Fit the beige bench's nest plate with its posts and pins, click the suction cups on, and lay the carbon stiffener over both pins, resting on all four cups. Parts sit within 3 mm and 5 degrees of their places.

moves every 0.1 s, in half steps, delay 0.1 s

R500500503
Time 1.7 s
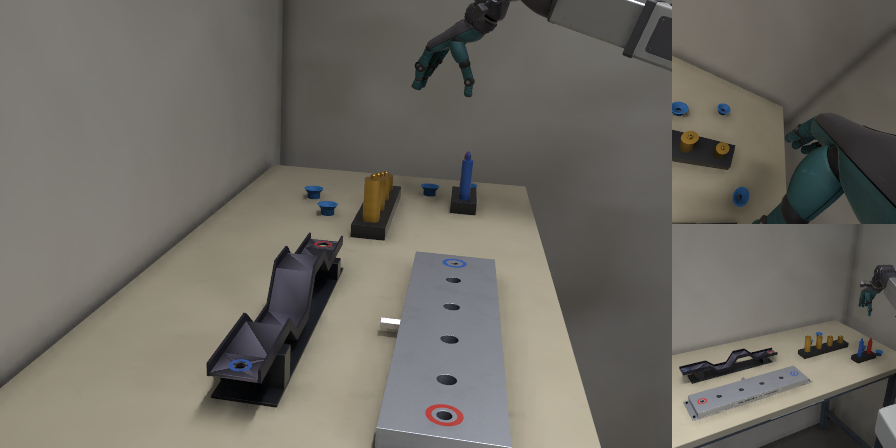C518 R556542594501600500419501558093t515490622i521603619m504605623r487605619l472601598e601498568

hold
Ri501500500r500493502l500498501
Ri502500500m501500500r500464501l501481507
Rm502500500r501442485l504457503
Rm502500500r503439464l509440482
Ri501500500r504461462l509451468
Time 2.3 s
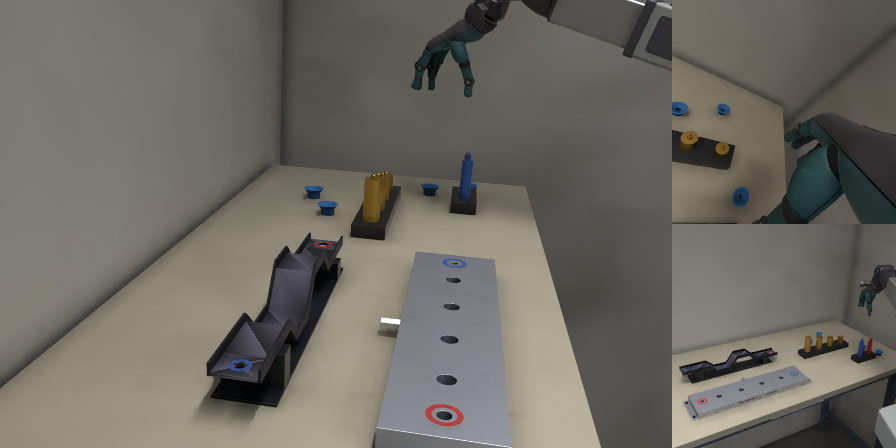C518 R556542594501600500419501558093t515490622i523603619m505605623r487571621l473582605e601498568

Rr503483472l507474470
Rl503492483
hold
R492500486500496500500t500504500i500497501m500496500r500500497
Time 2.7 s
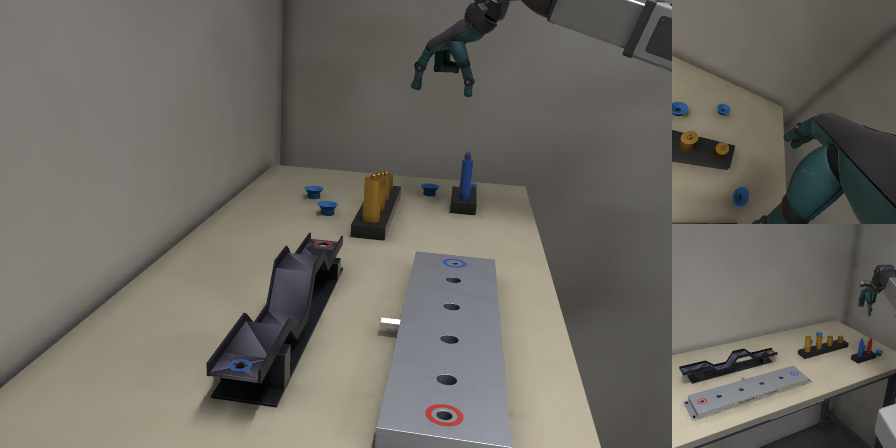C518 R556542594501600500419501558093t515490622i524603619m506605623r491532581l481533573e601498568

R477500462500492500500t500507500i500494502m500493500l501500499
R460506435500488500500t500510500i500491503m500490500
R448514416500484500500t500511500i500492502m500489500
R443530410498482501500t500511500i500491502m500489500
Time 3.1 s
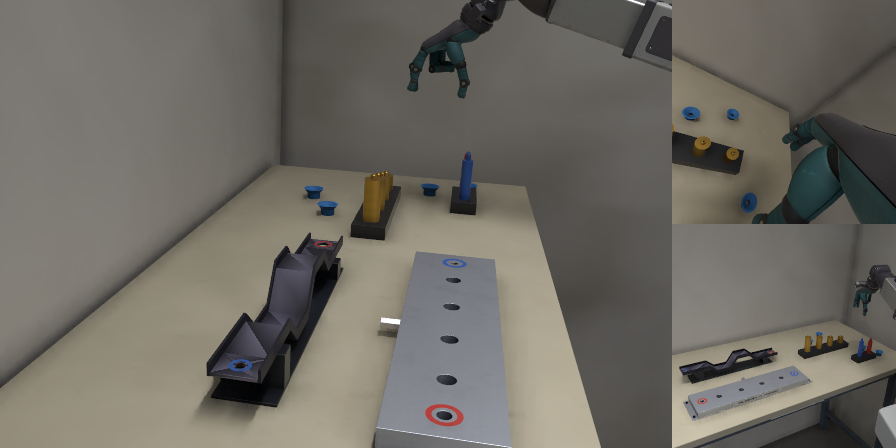C518 R552542587501600500416500554086t515497622i524598621m506598623r491531579l482532571e598498563

R445546413498482501500t500511500i500491501m500489500
R448560419498482501500t500510500i500491501m500489500
R449564421500484500500t500507500m500495500
R450564419498484501500t500506500i500495500m500495500
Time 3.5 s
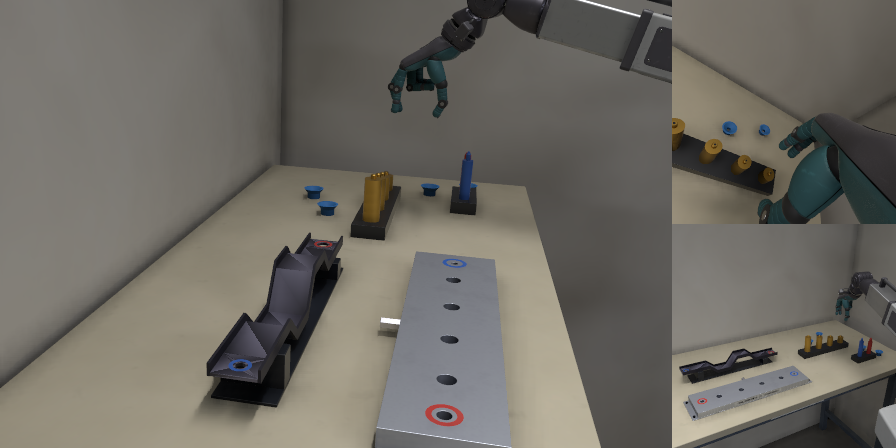C518 R541549571500600500410500544064t515508622i524588623m506586623r491532579l482532571e589505550

R448560416498484501500i500496500
R445548413498482501500t500499500
R443530410498482501500t500499500i500498500
R450522419498484501500t500500499m500498500r500500499
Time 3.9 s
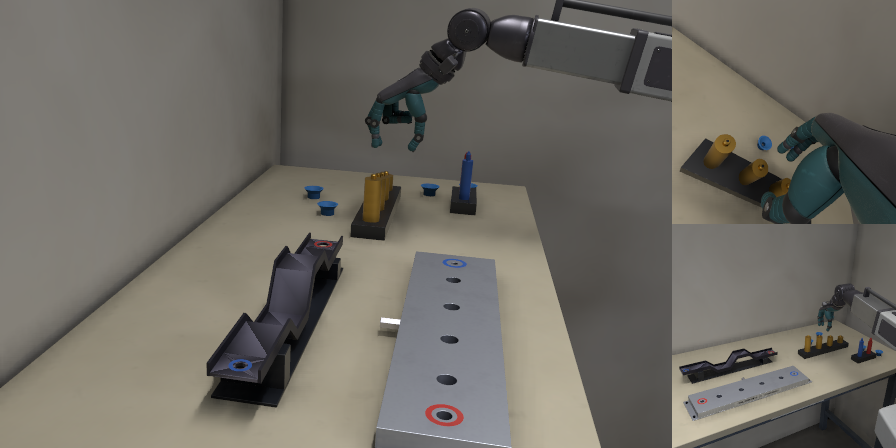C518 R529563551501600500405500532050t515515622i524581623m506580623r491532579l482532571e580515538

R463522438498486501500t501511498i499494500m500493499r500499496l501500497
R478518464t499500500i500500499m501500500r500500499l501500500
R492510486t500506499i500497499m500498499r500499498l501500499
Rt499496501i500502500m500504500r500500501l500500502
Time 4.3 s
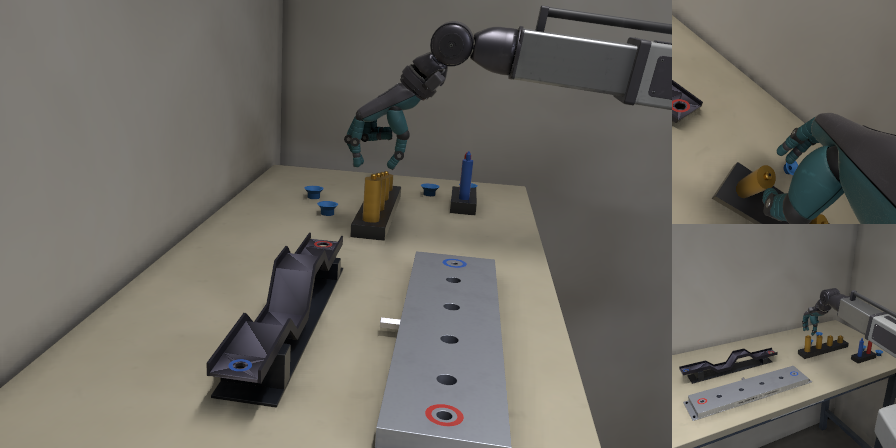C518 R521568537500600500403500523041t516520621i523577623m506576623r491531577l482532569e573519529

hold
R500498503500498500500t500496501
hold
R500506503500500500500t500503500i500498500m500498500
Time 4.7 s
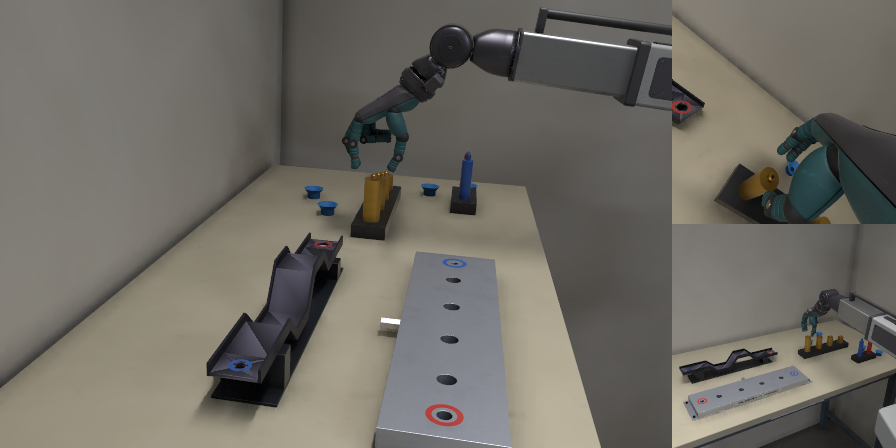C518 R521568536500600500403500522048t515517622i523579623m506579623r491531578l482532570e573520529

R499530506t500506500i500495500m500496500
R498552507m500496500
R498560504t500504500i500495500m500496500
R500556503t500503500i500495500m500496500
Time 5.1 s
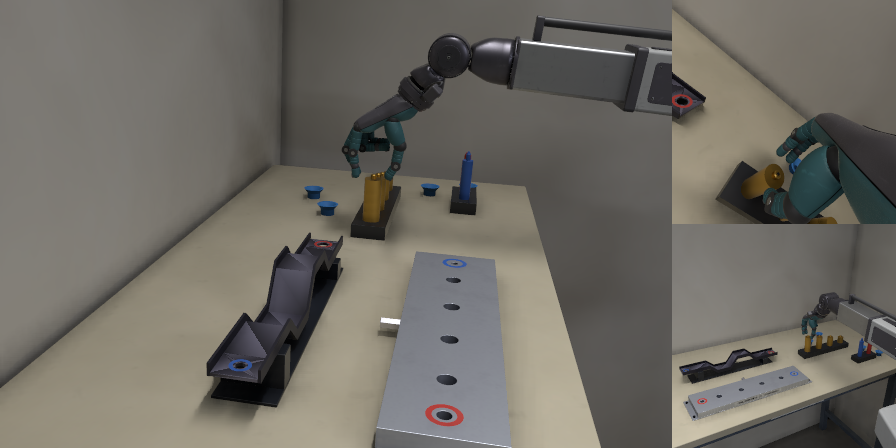C518 R520574537500600500402500522040t515521622i523575623m506576623r491531578l482532570e573524529

R500538503t500503500i500495500m500496500
R500518503t500504500i500495500m500496500
R501506502t500500499i500495500m500496500
R501502502i500495500m500496500
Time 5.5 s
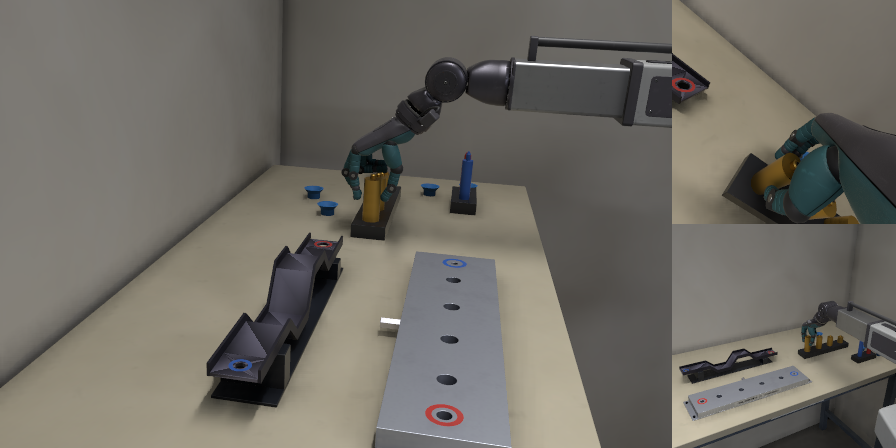C518 R520582537500600500403500522032t515523622i523569623m506571623r491531578l482532570e573531530

Rt500499500i500495500m500496500
Ri500495499m500496500
Ri501500500m500496501
Ri500501500m500496500
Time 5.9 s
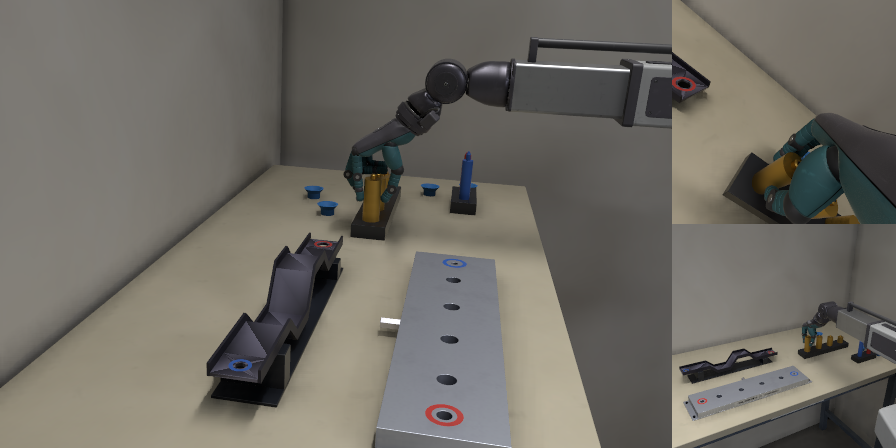C518 R520582537500600500403500522028t515523622i523564623m506566623r491531578l482532570e573532529

Rm500495500
Rm500494500
Rt500504500i500498500m500499500
Rt501511498i500495499m500497498r500500498l501500499
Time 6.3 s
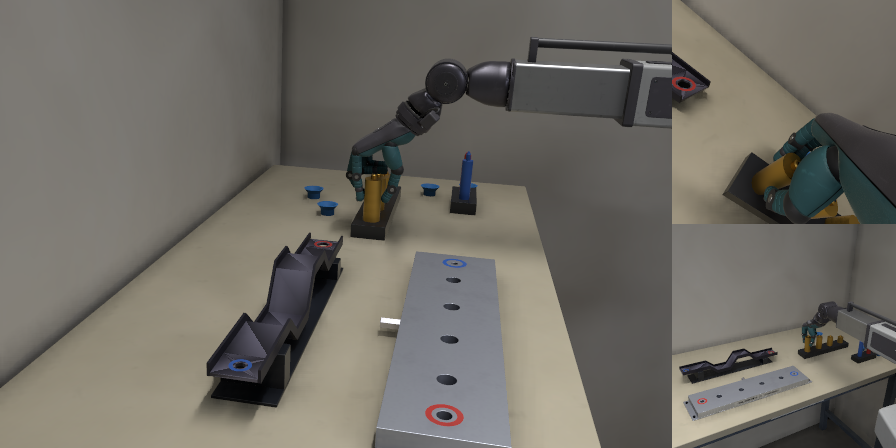C518 R520582537500600500403500522026t515522622i523565623m506562623r491531578l482532570e573532530

R500500503t501515496i499493499m500496497r500499496l502499496
Rt501515496m500494497
Rt501515495i499492498m500493497r500499496l502499496
Rt501514496r500499496l502499496
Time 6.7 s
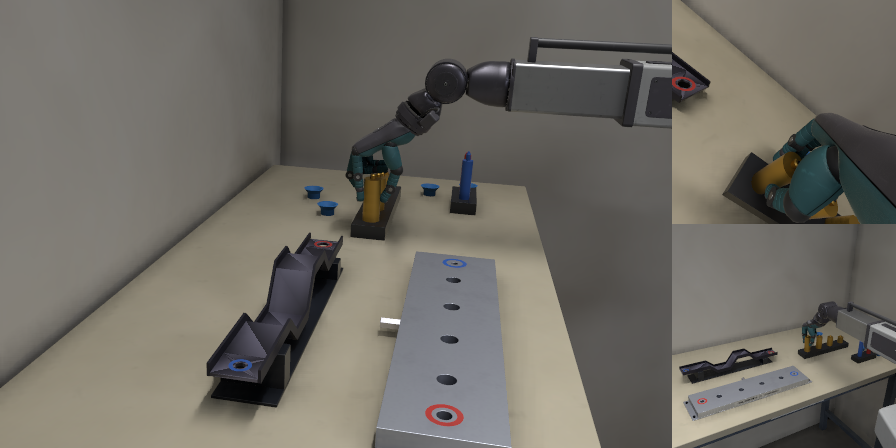C518 R520582537500600500403500522023t515525622i524564623m506562623r492530575l483531567e573532530

Rr500499496l501499496
Rr500499496l501499496
R500484503r500499496l501500497
R500460503r500499496l501500497
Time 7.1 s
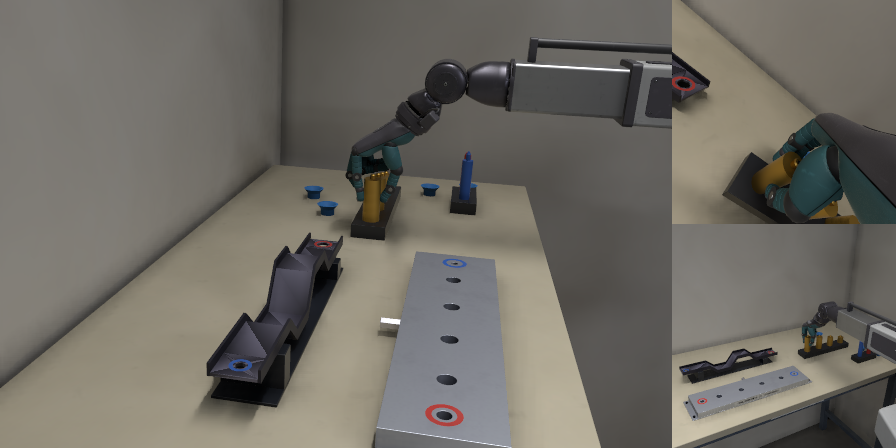C518 R520582537500600500403500522023t515525622i524564623m507562623r492529571l484530562e573532530

R504448492
R507450474r500499496
R510466446t502517495i498491498m499492497r500500496l500501499
R513482418t502519494i498490498m499491496
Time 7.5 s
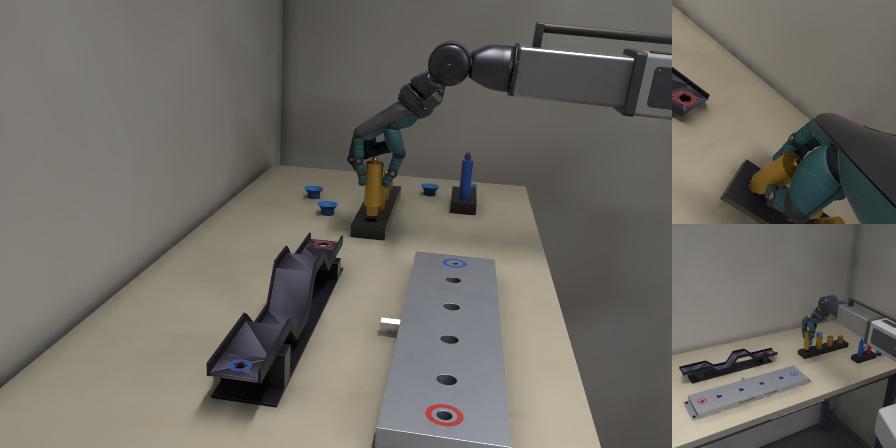C518 R521575536500600500403500522023t515525622i524564623m507562623r492528568l484530559e573524528

R517494399t502521493i498489497m499490496r500500497l500501499
R517498394r500500497
R517498394
R517498394
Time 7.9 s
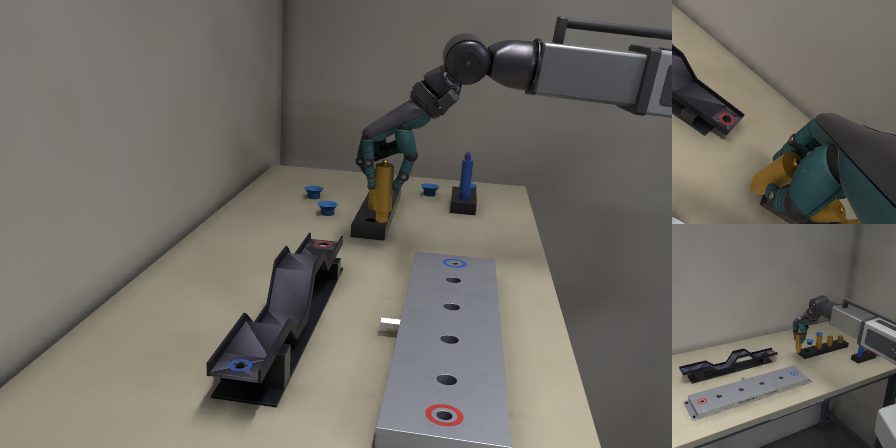C518 R524572515500600500403500522022t515525622i524564623m506561622r492528565l483531557e577523511

R517498394
R517498394
R516498395
R516498395
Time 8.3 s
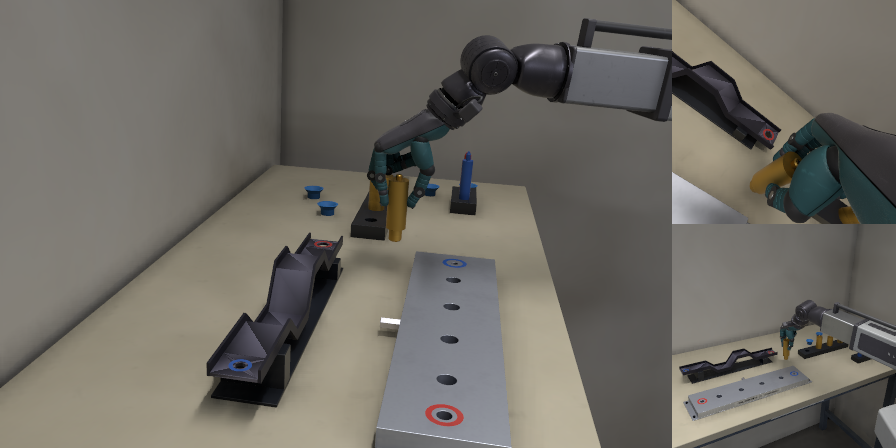C518 R527572492500600501403500522022t515526622i524564623m506562622r492528565l483531557e581523492

R517498394
R518498395
R517498397
R516500395
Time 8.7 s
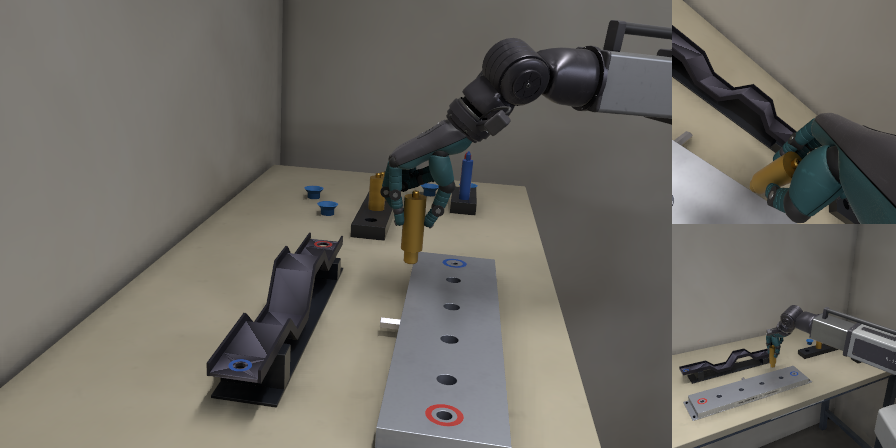C518 R531571470500600501403500523022t515526622i524564623m506562622r492528565l483531557e584522473

R516500395
R517498394
R517498394
R517500397
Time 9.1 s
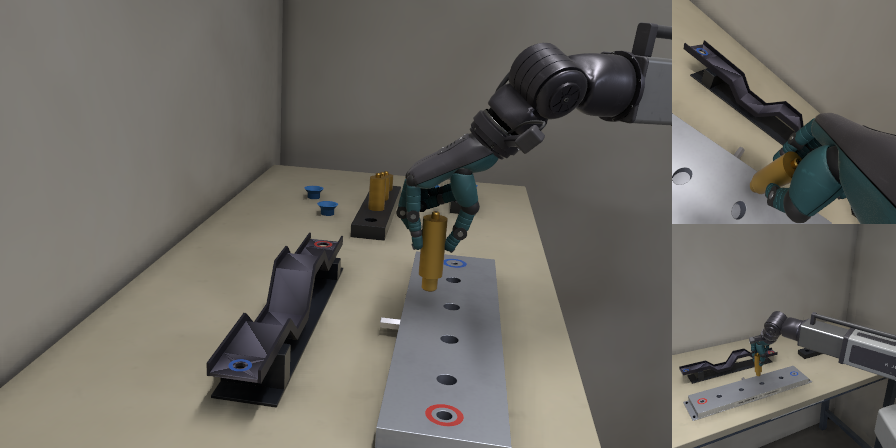C518 R535572447500600501403500523022t515526622i524564623m506562622r492528565l483531557e586522454

R514506412
R510516436
R507516464
R502508486
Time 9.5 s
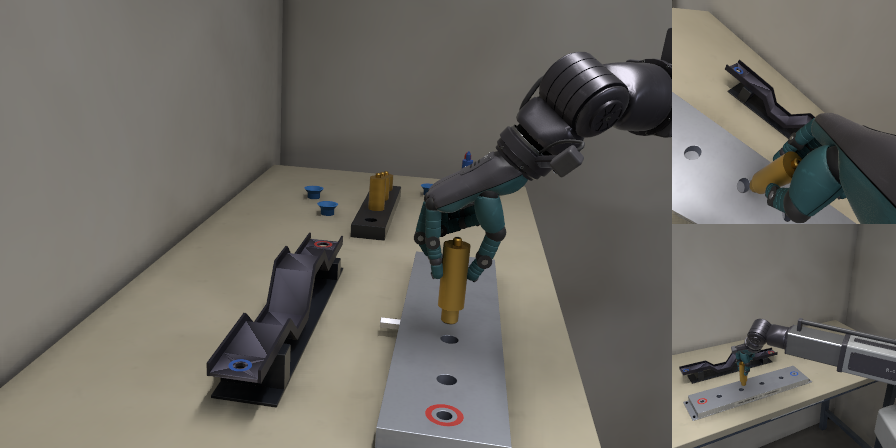C518 R537573429500600501403500523022t515526622i524564623m506562622r492528565l483531557e588524438

hold
hold
hold
hold
hold
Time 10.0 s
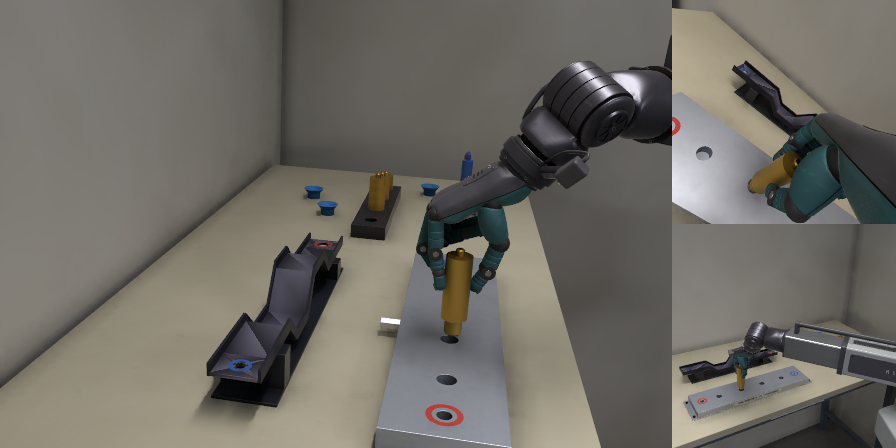C518 R538575426500600500403500522022t515526622i524564623m506562622r492528565l483531557e588525437

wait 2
R498498504
R498500507498500501500
R498504507
R498506504497500500500
R498508504
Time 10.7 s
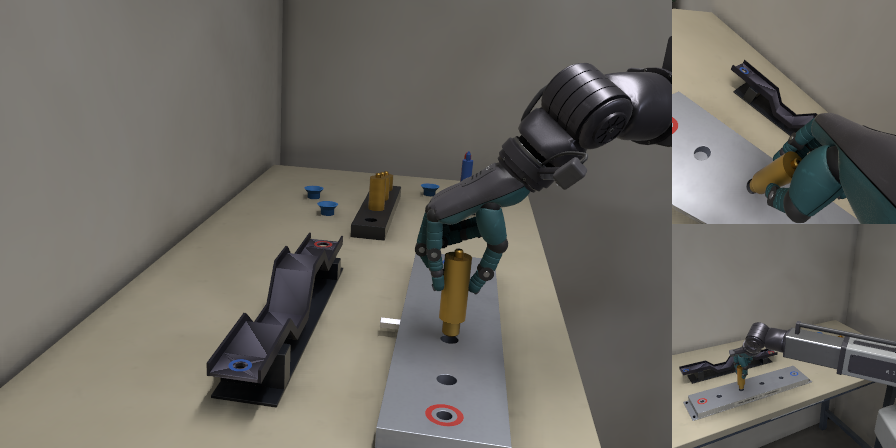C518 R537575427500600500403500522022t515526622i524564623m506562622r492528565l483531557e588525437

R500510503
R500510503
R500510503
R500510503
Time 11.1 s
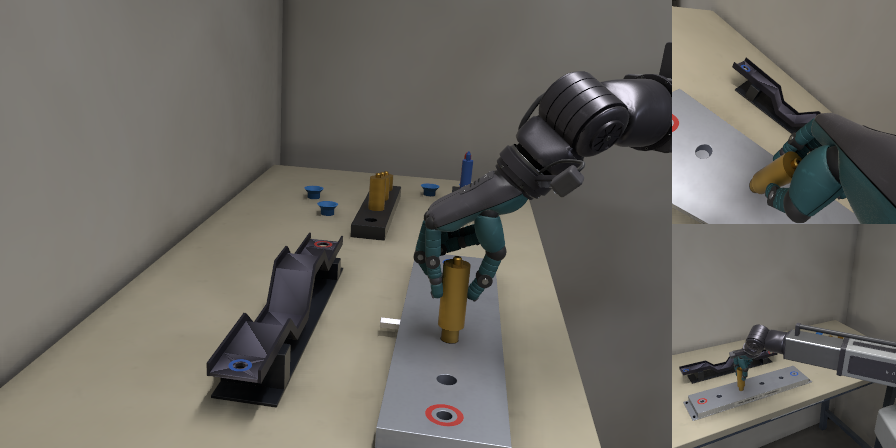C518 R537578427500600499403500522022t515526622i524564623m506562622r492528565l483531557e587527438

R500508503
R500508503
R500508503
R500510503
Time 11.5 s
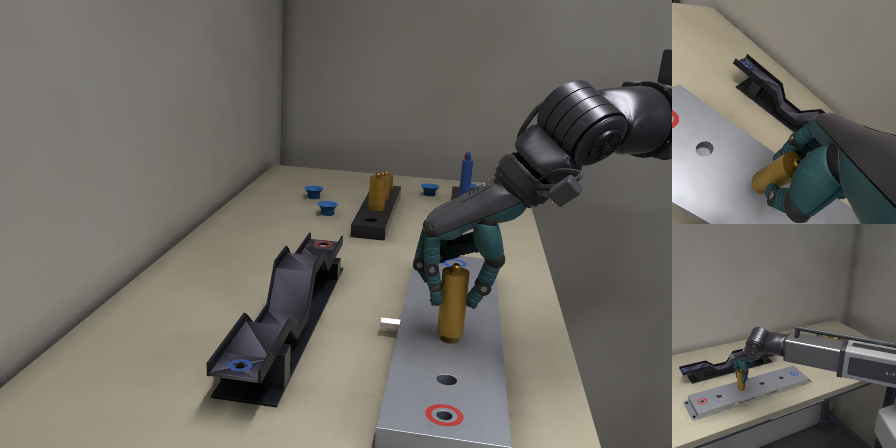C518 R537580427500600499403500522022t515526622i524564623m506562622r492528565l483531557e587529438

R498510501
R498508501
Rt501520493i498488497m500491496r499501498
hold
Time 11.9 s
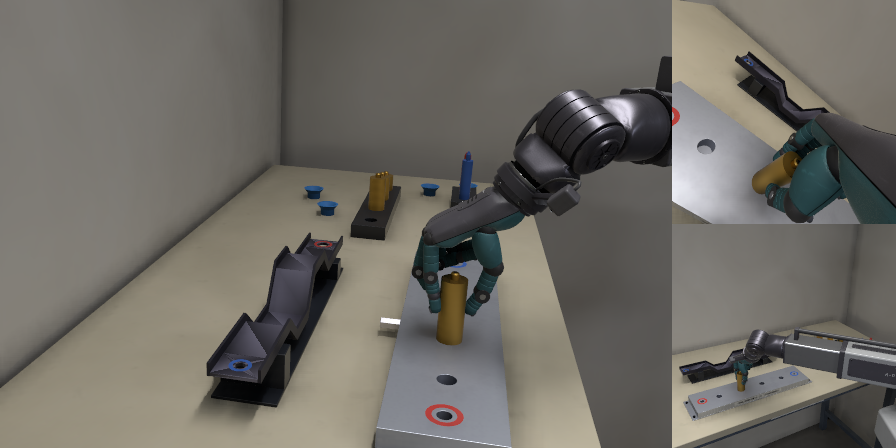C518 R537582427500600499403500522022t515526622i524564623m506561622r492528565l483531557e587531438

R500500503
hold
Rt501514496i499492498m500494498r500500499
Rt500504499i500498499m500498499
R500498503t500499500i500501500m500501500r500499500l501500500
Rr499500500l501500500
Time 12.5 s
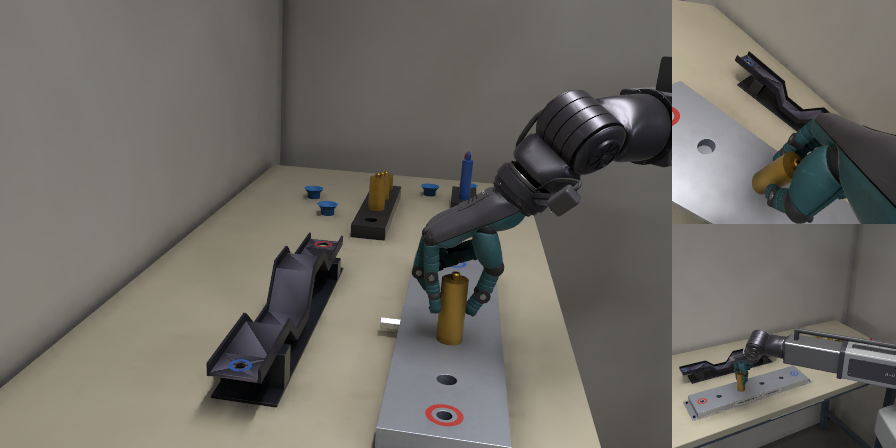C518 R537582427500600499403500522023t515525622i524564623m506562622r492529565l483531557e587531438

Ri500501500m500501500r500500499l500500501
Rt500499500i500501500m500501500l500500501
R500492503t500497500i500503500m500504500r500500499l500500501
R500468503t500493500i500508500m500510500r500500503l500500502
R501444504t500492500i500511500m500513500r500501506l500500509
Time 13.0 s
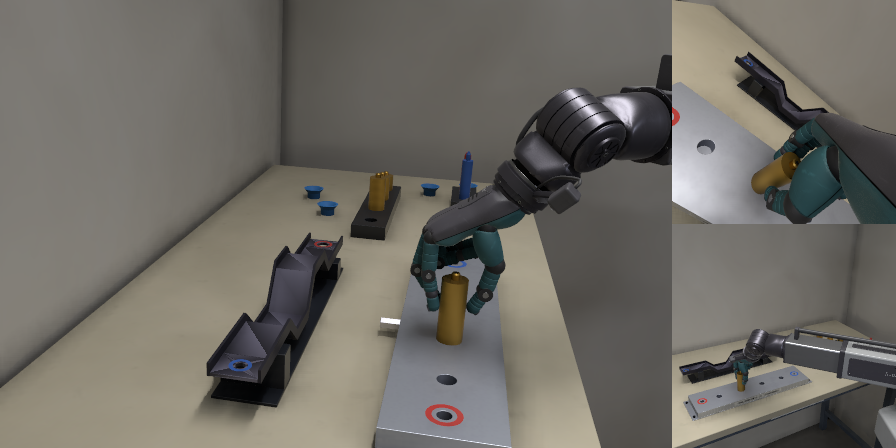C518 R537581427500600499403500522030t515522622i524567623m506566623r492529565l483531557e587531438

R499430508t500493500i500511500m500512500l500500506
R498436520t500497500l500501509
R495454551i500503500r499502505l500501506
R491474582t500501500r499502505
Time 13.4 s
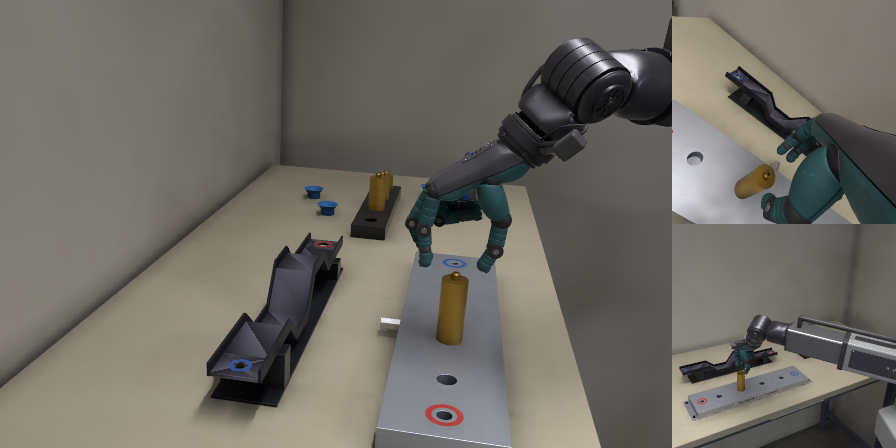C518 R537568430500600499403500522049t515515622i524579623m506579623r492530572l482531565e587520439

R488490607r499501503l500501505
R486496614501500502500r500500502l500501502
R486498617r500500502l500501502
R488498615
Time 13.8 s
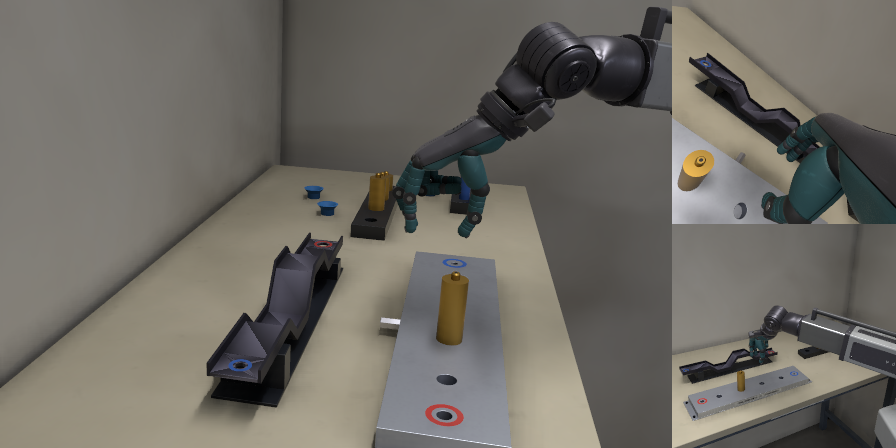C518 R535566451499600499402500522049t515516622i524579623m506579623r491531577l482532569e587518456

R489498617
R489498617
R486496617
R486496617
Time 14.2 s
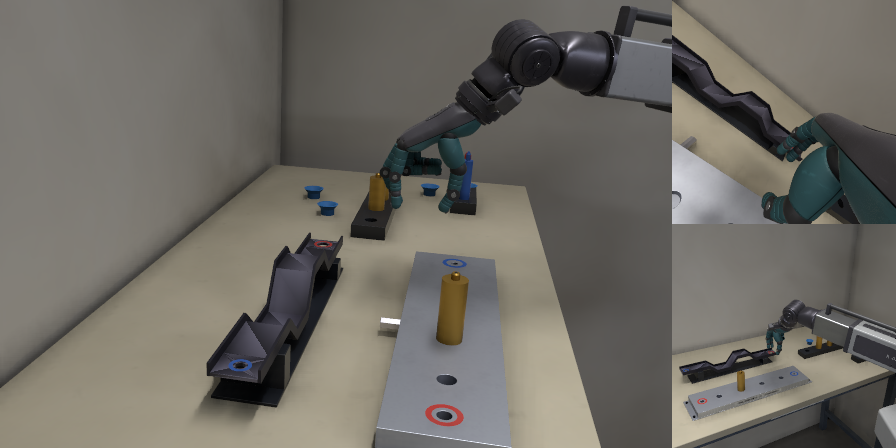C518 R532565475499600499402500522049t515516622i524579623m506579623r491531578l482532570e585518476

R488498615
R489498617
R489498617502500499500
R488498615
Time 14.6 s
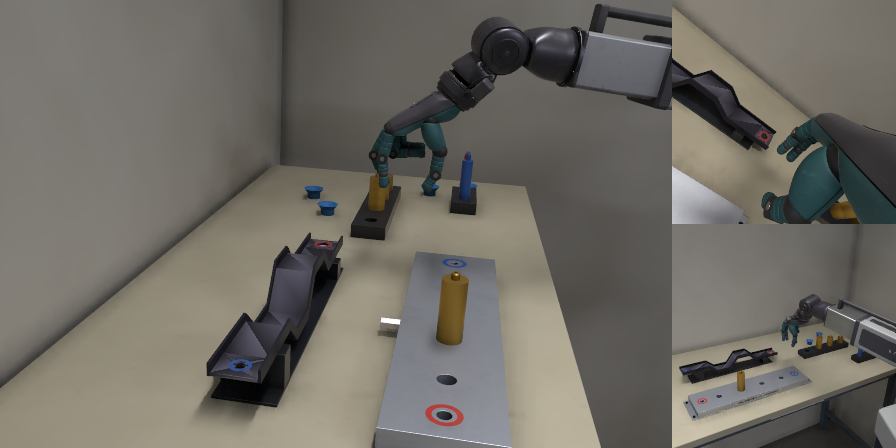C518 R530565499499600499402500522049t515516622i524579623m506579623r491531578l482532570e583517495

R488498615
R489498617503502500500
R489498617
R488498615
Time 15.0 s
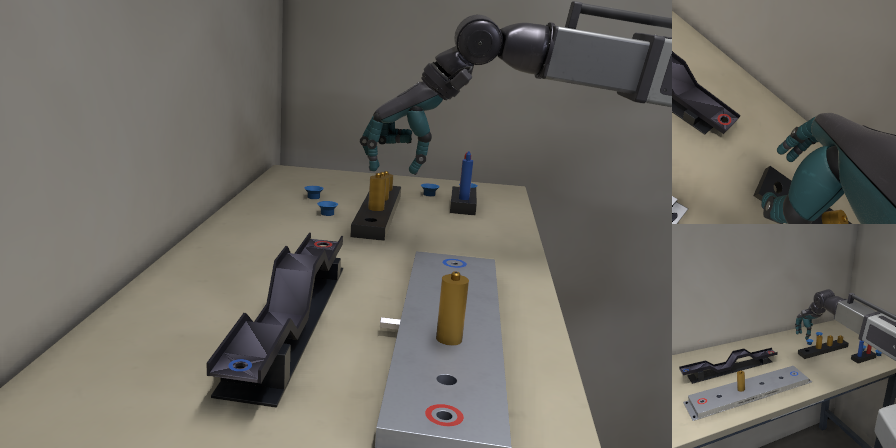C518 R527565522500600500403500522049t515516622i524579623m506579623r491531578l482532570e580517515

R488498615
R488500612
R489508601
R492518583
